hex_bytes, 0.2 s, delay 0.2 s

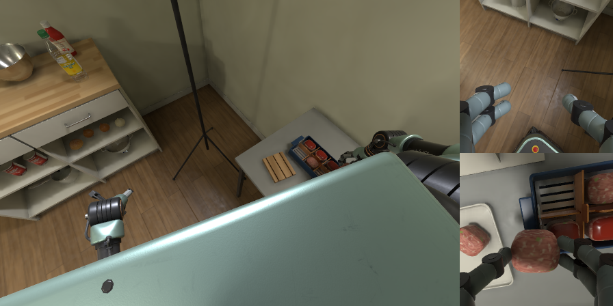R 536 753 314, 0 100 -1, -50 1 87, 51, tips 0 -36 145, 12 32 147, -12 33 147. L -429 708 148, -41 87 28, 57 0 82, 60, tips 0 39 145, 12 -37 147, -12 -38 147. Base. Camera 877, 0 89 46, 100 0 0

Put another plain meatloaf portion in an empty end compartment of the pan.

90C8A087F7D37F575CB5F800800800800800800800800800800800800800800800873800800800800800800800800800800800800
